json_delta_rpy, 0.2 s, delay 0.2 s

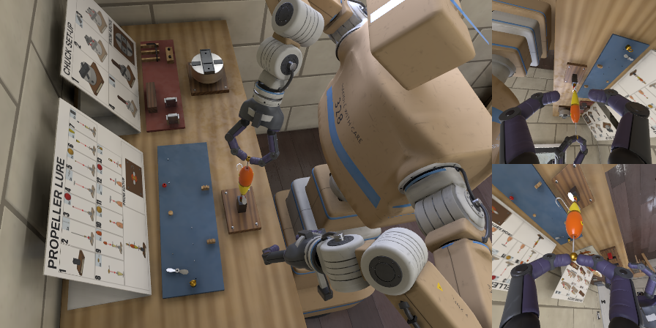R 366 61 261, 27 39 -88, -82 57 0, 6, tips 0 -12 130, 0 11 131. L 317 240 216, 12 -48 -87, 97 24 0, 40, tips 0 29 130, 0 -28 131. Base. Camera 507 486 944, -17 -52 -84, -98 20 8

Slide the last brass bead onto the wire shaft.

{"right": {"position": {"x": 0.2, "y": 0.0, "z": -12.3}, "grip": 0.00, "thumb": {"thumb_x": 0.0, "thumb_y": -1.4, "thumb_z": 1.3}}, "left": {"position": {"x": 0.4, "y": -0.1, "z": -0.7}, "grip": 0.29, "thumb": {"thumb_x": 0.0, "thumb_y": -2.9, "thumb_z": 0.0}, "index": {"index_x": 0.0, "index_y": 2.2, "index_z": 0.1}}}
